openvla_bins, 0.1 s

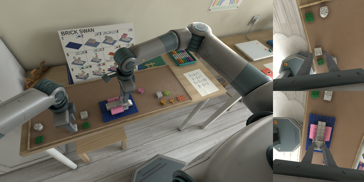R -64 36 745, -8 60 80, -37 -76 53, 30. L -300 157 669, -9 59 80, -28 -79 55, 46. Camera 713, 8 -60 -80

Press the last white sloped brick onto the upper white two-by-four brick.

128 129 129 128 128 128 39 127 131 131 128 128 128 91
